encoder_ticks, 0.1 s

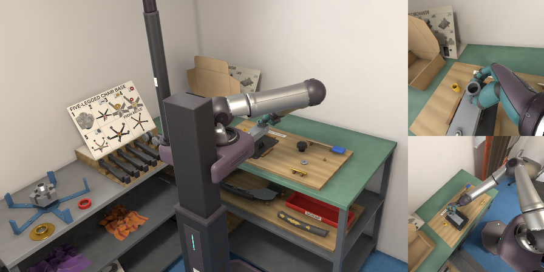R joints 42 86 56 97 51 -7 -74, 582 158 924, -11 69 -71, 99 4 -11, 32, tips 14 22 124, 23 68 125, 6 70 125, -10 43 56, -20 38 54. Torso joints 830. Base. Camera -884 -801 1853, 63 60 -49, 64 -76 -9
2527,3023,2684,3157,2634,1972,1202,32,14,22,124,23,68,125,6,70,125,-10,43,56,-20,38,54,830,0,0,2048

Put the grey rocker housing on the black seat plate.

2527,3056,2679,3140,2614,1971,1197,18,21,53,114,22,54,121,6,55,120,-10,43,56,-19,38,54,831,0,0,2048
